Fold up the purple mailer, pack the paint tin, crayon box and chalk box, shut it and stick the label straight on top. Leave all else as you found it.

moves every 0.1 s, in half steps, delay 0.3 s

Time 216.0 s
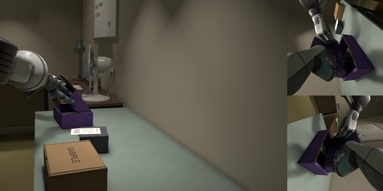C510 R410569570573560532469487594000t521547653i530564654m506570653e398514417 L387568615568561542440513579000t521453653i529435653m506433654e230527654

R505508493494492493500
L500510504
Rt502515495i499487494 L502506505501500503500
hold
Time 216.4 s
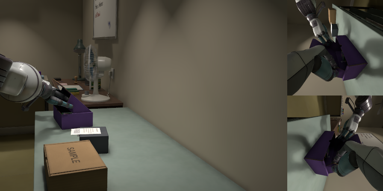C510 R409573568577551538460492591000t522548652i531565654m506569653e396516415 L385572615575551542447508584000t521453653i529435653m506433654e226528654

hold
R504502495t502511496i498490496m500497499
R500500494498502499500t500504499i499497499m500499500
R486492486499502497500t500499500i501500500m500501500
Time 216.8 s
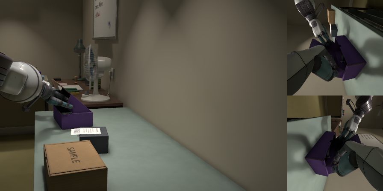C510 R409573568577551538460492591000t522548652i531565654m506569653e396516415 L385572615575551542447507585000t521453653i529435653m506433654e226527654

R466482476502502494500i501500500 L500506504
R445470466504502491500t500499500i500500499 L500506504
R429462457501500487500t500499500i500500499m500500499e487502467
R435460464494494483500t500497500i500501499m500502499e498476478
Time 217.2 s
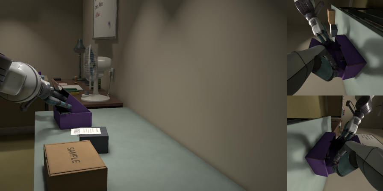C510 R405571566578550538460493592002t522547653i531568655m506571654e395517412 L385572615575551542448507585000t521453653i529436653m506432654e226527655

R450462480485484479500t500492500i500510500m500508500
R465468491478480481500t500489500i499513500m500511501
R471470493477478482500t500487501i499514501m500513502
R472470494477478482500t500490501i499511501m500509501
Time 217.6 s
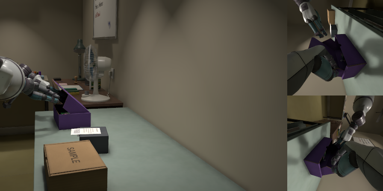C510 R392562558582541541455501589007t522544653i531570654m506574653e395513407 L385572615575551542448507585000t521453653i529436653m506432654e227527654

R474470494478478481500
R477470498478478481500t500497500m500501500
R481472504475480482500
R490474513475480482500
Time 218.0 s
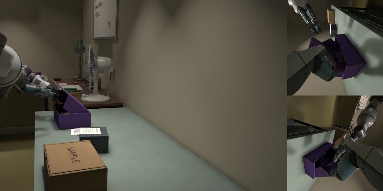C510 R385555557580537548443522579034t521532653i530585655m506586654e398499409 L385572615575551542447507585000t521453653i529436653m506432654e226527654

R498476523477478482500
R503476525477478482500e512406547
R505476526477478482500e507400554 Li501508497m500509496
R505476526477478482500e501398558
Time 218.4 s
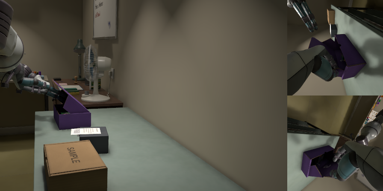C510 R383549559577533554436544564035t521531653i530586655m506586654e401483416 L385572615575551542447507585000t521453653i529436653m506432654e226527654

R505478526477480482500
R505476526477480482500
R505476526478480481500 Li499506497
R501480526478478481500
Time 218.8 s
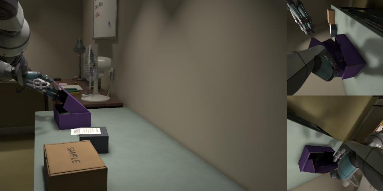C510 R383544564572532561435562544035t521531653i530586655m506586654e401463427 L385572615575551542447507585000t520453653i530436653m505432654e226528655

R502486527477478482500e478416562
R501492526477480482500e484444558
R500502528478480481500e491466557
R498506527478478481500e491476557
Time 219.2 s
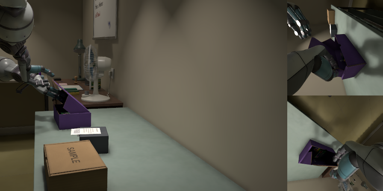C510 R384540570566533567440577522035t521530653i530586655m506586654e397443440 L385572615575551542447507585000t520453653i530436653m505432654e227527655

R498508527477480482500e492480555
R497506529479480483500e492486553
R497506529479480481500e496496550
R498508523482482485500e500506539
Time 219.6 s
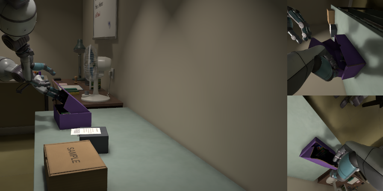C510 R383541576560536572450587499035t521530653i530586655m506586654e395437452 L385572615575552542447507585000t520453653i530436653m505433654e226527654

R500506517487488489500e499502530
R500500511494494493500e497496518
Re496496509
R500500500
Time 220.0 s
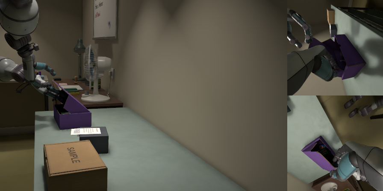C510 R382542581555538574461590482035t521530653i530586655m506586654e394437460 L385572615575552542447507585000t520453653i530436653m505432654e227527654

hold
R502502501t500502500i500497500m500498500
R510514506500502500500t500506500i500493500m500495500 Lt504484494
R520526514500504500500
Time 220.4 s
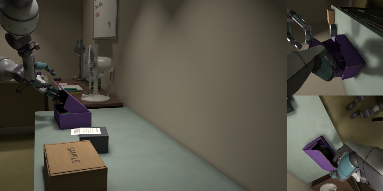C510 R382542581555538574462591481035t521530653i530586655m506586654e394436461 L385572615575552542447507585000t520453653i530436653m505433654e227527654

R526530516500504500500t500505500i500493500m500495500
R524530516500504500500t500504500i500493500m500495500
R515518510t500504500i500493500m500495500
Rt500504500i500493499m500495500
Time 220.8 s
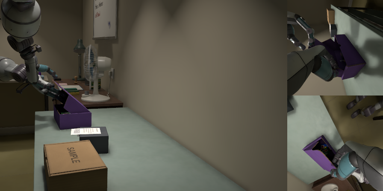C510 R386546583556538573462591482024t522536653i530579655m506581655e395440464 L385572615575552542447507585000t521453652i530436653m505433654e227527654

Rt500504500i500493499m500495500
R500500500t500504500i500494500m500495500
Rt500504500i500495500m500495500
R502500501t500504500i500501500m500495500
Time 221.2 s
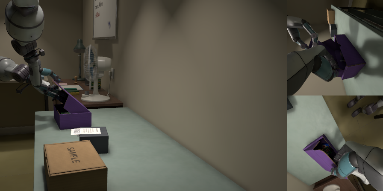C510 R388549585557538573462591482012t522541653i530570655m506575655e396442465 L385572615575552542447507585000t521453652i530436653m505433654e227527654

Rt500505500m500495500
Rt499500500m500495500
Rt500502499i500496499m500499499
Rt500508497i500492497m500499498
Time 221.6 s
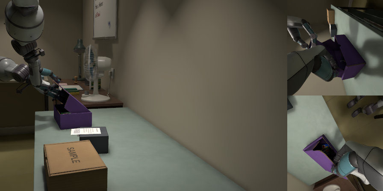C510 R388549585557538573462591482004t522545653i530569655m506569655e396442465 L385572615575552542447507585000t521453652i530436653m505433654e227527654

Rt501514495i500488496m500497497
Rt501516495i499488496
hold
Rt501514495 Lt503487496i500505498m501507497
Lt501495499i500502500m500503499
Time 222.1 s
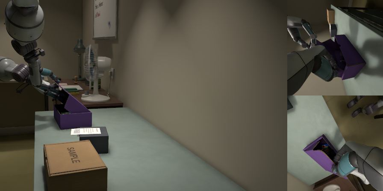C510 R388549585557538573462591482000t522547652i530568654m506566653e396442465 L385572615575552542447507585000t521453652i530436653m505433654e227527654

L496500499t500501500i500499500m500499500
L479496492501502498500
L459490484502502494500i500499500m500499500
L433480474503504493500t501500500i500499500m500499500
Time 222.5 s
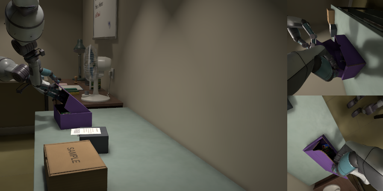C510 R388549585557539573462591482000t522548652i529568655m506566653e396442465 L384572615574552542447507585000t520454653i530435653m505432654e226527654

R498500499500500500500 L413474470504504491500t500502500i500497500m500498500
L419476505500502494500t500506500i500492500m500492500
L436486550496496499500t500510500i500488501m500489500
L456494586492492505500t501512500i500486501m500487500
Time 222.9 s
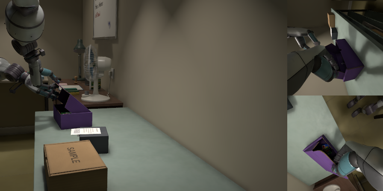C510 R388549585557539573462591482000t521547652i529567655m506566653e396441465 L372568610578547542450507586003t521455653i530434653m505430654e213525653

L471500596488490508500t501513500i500486501m501488500
L492492583485484511500t501513501i500487501m501489500
L507484554481480516500t500512500i500487500m500489500
R500500500 L518476524478478519500t500512500i500488500m500489500
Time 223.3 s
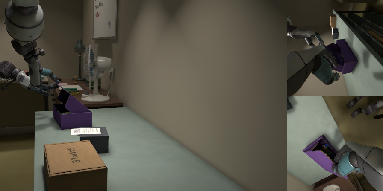C510 R388549585557539573461591482000t521547652i529567655m506566653e396441465 L361567625575551542445511583030t521468653i530418654m505416654e201511654

L525472508477476521500t500512500i500488500m500489500
L530472499477476521500t500509500i500491500m500491500
L530472499478478519500i500494500m500494500e550510509
L530472499478478519500e555508508
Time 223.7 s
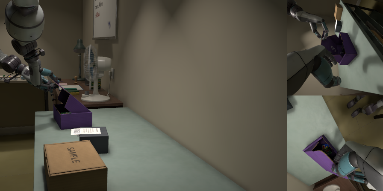C510 R388549585557539573461590482000t521547652i529567655m506566653e396442465 L363563633560567544431515571059t521482653i530403654m506403654e205508656

L530472499478478519500
L530472499478476519500
L532472502479476520500
L532472502479478520500
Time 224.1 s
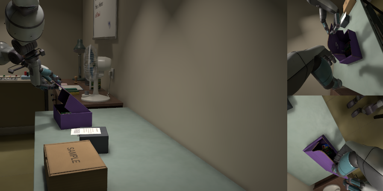C510 R388549585557539573461590482000t521547652i529567655m506566653e396441465 L369558632542582539419515556070t521487653i530397654m506397654e216511658

L532470502478478517500
L532470502478476517500
L532472502478476519500
L532474502478478519500
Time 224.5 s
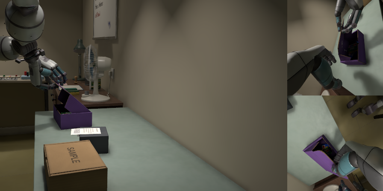C510 R388549585557539573461590482000t521547652i529567655m506566653e396441465 L375552632524592530409511539070t521487653i530397654m506397654e230513659

L532476502478478517500
L522484500487486512500
hold
hold
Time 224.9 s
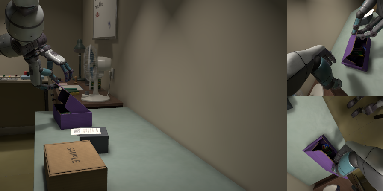C510 R388549585557539573461590482000t521547652i529567655m506566653e396441465 L381547632506598516402503522070t521487653i530397654m506397654e244514659

hold
L516498498491490507500
L533498491481480516500
L544504485478478519500e571500489
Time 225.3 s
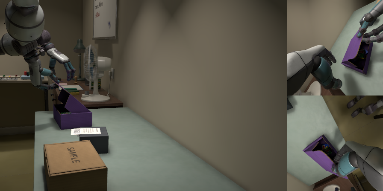C510 R388549585557539573461590482000t521547652i529567655m506566653e396441465 L381546632504599515402501520070t521487653i530397654m506397654e246514658

L545512483478478519500
L543516482478476519500
L543516482478476519500
L546516481478478517500
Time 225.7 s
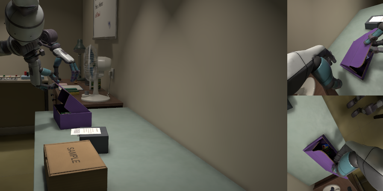C510 R388549585557539573461590482000t521547652i529567655m506566653e396441465 L389547629490599498401490505070t521487653i530397654m506397654e260515656

L546516481480478518500
L545518483479478520500
L547516484478478519500
L545518483478476517500
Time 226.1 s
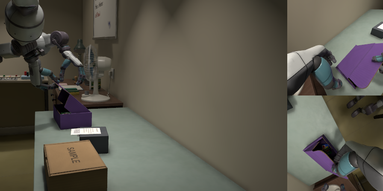C510 R388549585557539573461590482000t521547652i529567655m506566653e396441465 L398550624478595479403475491070t521487653i530397654m506397654e274517651

L544518485478476517500
L544518485478478517500
L546518486478478517500
L546520486480478518500
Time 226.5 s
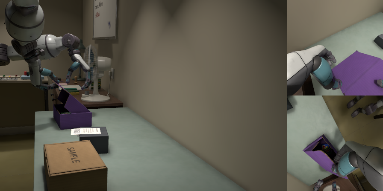C510 R388549585557539573461590482000t521547652i529567655m506566653e396441465 L407554620470586458411459481070t521487653i530397654m506397654e288519645

L544520485479476520500
L538524485478476519500
Rt502513496i500488495 L534530485478478517500
L525538486480478518500e532510472
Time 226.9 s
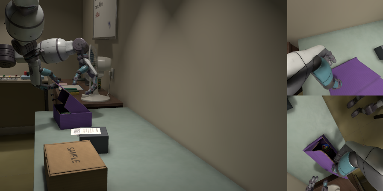C510 R388549585557539573461590482000t521547652i529567655m506566653e396441465 L417557616467573440422443475070t521487653i530397654m506397654e301520637

L519542484480478518500e525512475
L513546484478476517500
L511546483478478517500
L508544484481480516500
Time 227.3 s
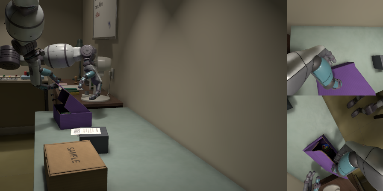C510 R388549585557539573461590482000t521547653i530566654m506566653e396441465 L423564612470557423435429473070t521487653i530397654m506397654e308522631

L504538480484484513500
L492530477491490507500
L484518475497496503500
L486508482
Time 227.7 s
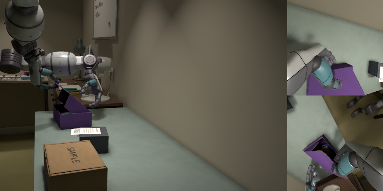C510 R388549585557539573461590482000t521547653i530566654m506566653e396441465 L425573607476541412448418476070t521487653i530397654m506397654e311527626

hold
hold
hold
R497508497504498489500t502520492i499485493m500496498 L496502500500498500500
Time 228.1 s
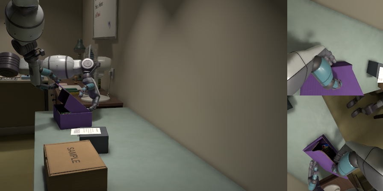C510 R388549585557539573461590482000t522547653i530567654m506566653e396441465 L423575604477539411449417476070t521487653i530397654m506397654e308531627

R493516495509498478500t502522491i499484493 L491500501
R493522495513498473500t503523491i499483493m500495498
R495522496513498471500i500483493
R495524496514500469500 Lm499503500
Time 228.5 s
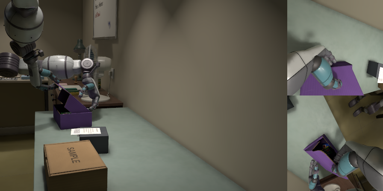C510 R387550584559532574469594484000t521547652i529566654m506565652e397445465 L422575604478540411449417476071t521487653i530397654m507395654e306532628

R498524499514500469500
R498524499514500469500
R500524500517500468500 Lm499504500
R502530501517500468500
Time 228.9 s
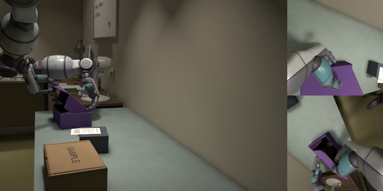C510 R386553583562512577489599494000t521547653i529566654m506564652e400457468 L422575604478540411449418476071t521488653i530397654m507395655e306532628

R504536501514502469500e508588524 Lm498505500
R509542504511502478500e508592507
R515548506e504574500
R522544509501500496500e504546495 Lm498505499
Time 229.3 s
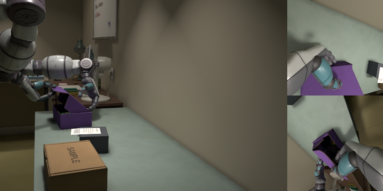C510 R385557583562489577511599505000t521547653i529565654m506564652e402472473 L422575604478540411449418476071t521488653i530397654m506395655e306532628

R522538509e504540489 Lm499506499
R517524507i500487494m501492496e502532488
hold
R506504502m501489494
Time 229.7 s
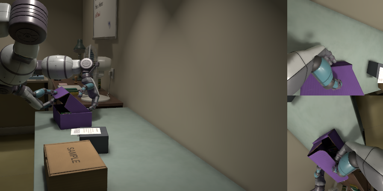C510 R388565585562484577516598508000t519547652i529564654m505569654e403484472 L422575604478540411449418476071t521488653i530397654m506395654e306532628

hold
R506504502499500504500t504517495i499490496m501491496 Lm499507499
R502508501493500512500t501506499i500497499m500497499 L496502499500500500500
R499510502489500524500t500499500i500501500m500501500 L494502498501500496500
R497512501484500530500 L492502499505500493500
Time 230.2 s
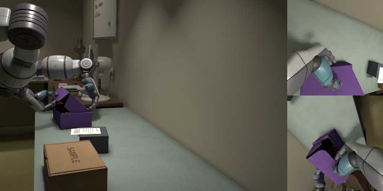C510 R388566585562484577516598508000t519547652i530564654m505569655e403486471 L422575604478540411449418476071t521488653i530397654m506395654e306532628

R495512502483500532500t501501499i500501500m500500499 L490502498506500490500
R495510502485500533500t502503499i500501500m500500499 L490502498508500486500m499506500
R496510500485498533500t502502499i500503500m500502499 L490504498507498483500
R497508501483498532500t503499499i500510500m500506499 L491504496507498481500
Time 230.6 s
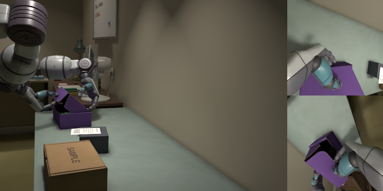C510 R388569584563500578500600500007t517542653i530565654m505572656e404481469 L421575604480543412445421473070t521488653i530397654m505397654e301534630

R497510501483500532500t505495499i500515499m501510499 L489506496509500482500m500504500e459510523
R499510502483500532500t506491499i499519499m501511500 L489504496508500484500m500502500
R503510503483500534500t506490499i499513500m500508500 L491506496508500484500
R506510502485500533500t507490500i499505501m500504500 L491510495507500481500m500501500
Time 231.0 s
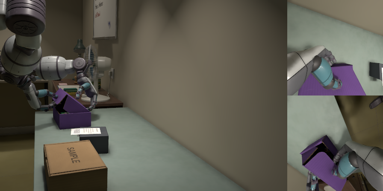C510 R386571584560522577478597489017t517537653i531573654m505576655e403472467 L420576603487551415435431468069t521488653i530397654m505400654e293537635

R506512502485500533500i500499501 L492512493507500481500m500499500
R506518502486500531500t506493502e495478507 L492514493508500484500t496500500m500497500
R506522502487500527500t505493502e503514499 L494510493508500484500t495500500m501496500
R500530500490500520500t505493502e506528496 L494512493507500488500t494500500e472512506
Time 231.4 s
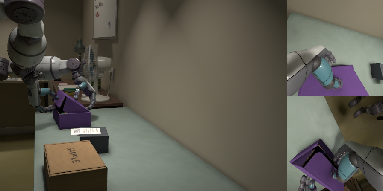C510 R385575584553544573457588479036t520530651i530587654m506586654e402463468 L418576603494557418427442464068t525487653i530397654m505401655e286539637

R498530499496500511500e504526501 L496510494505500491500t494501500
R501514503t503494502
R499514497499500504500 Lt496502500
Rt501497501 L498504499501500498500
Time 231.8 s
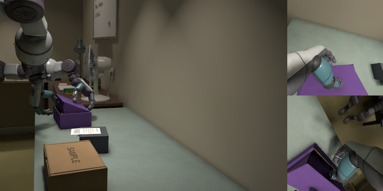C510 R384580583544557569443577472037t524528652i530586655m506586654e402466468 L418578602500561421422451462069t523486653i530397654m506397655e281541639

R504500501 Lm499502500
Rt500497501
R500500500t499498501 L498506499m499503500
R484492492
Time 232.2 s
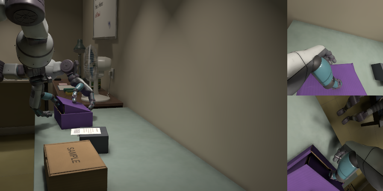C510 R383582583543558569442577471038t524527653i530586655m506586654e403468468 L418578602501562422421453461071t521487653i530397654m506395655e280542639

R466480478t499498501 L497508501
R459456461t499499500 L496508500
R463438447t498503499e497450454 L496508499
R475438449t499504499 L496506499505500493500
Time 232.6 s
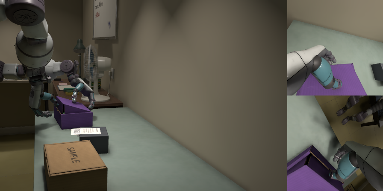C510 R381581582543558569442576471039t523526654i530586655m506586654e403466467 L418578602501562422421453461072t521489653i530397654m506397655e280542639

R483452461 L496506499508500486500t496498499
R493476480t500502500 L496510499509500482500
R498492495 L497510501510500480500
L499514502512500475500t496497500
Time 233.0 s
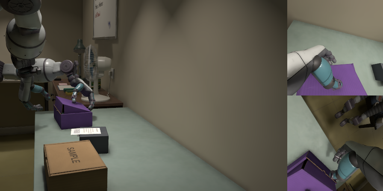C510 R374569571543558569442577472037t522529654i530586655m506586654e402457457 L418578602503563423420456460072t522489653i530397654m505397655e278543639

L499516502513500471500t496496500m500499500
R502500501 L500512500510500480500t497495500
hold
L502504501501500496500t498494500
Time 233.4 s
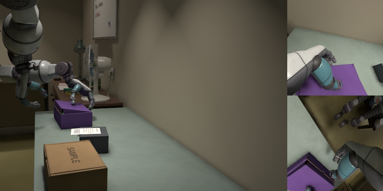C510 R373567570543558569442576472035t522530654i530586655m506586654e402457456 L418580603513568428414472458072t521490653i530397654m505398655e271546639

hold
hold
Lt499494500
Rt499496501i499506502m500495497
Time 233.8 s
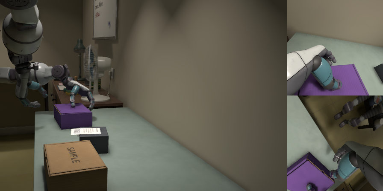C510 R373567570543558569442576472035t522530654i530586655m506586654e402457456 L418580603518569430412479457072t520489653i530397654m505397655e270547639

Rt499482502i497521503m501480483
Rt499468501i494533501m502472464
Rt500464498i493532497m502476451
Rt501473496i495523495m502490461
Rt500485496m501499477 Lt499494500
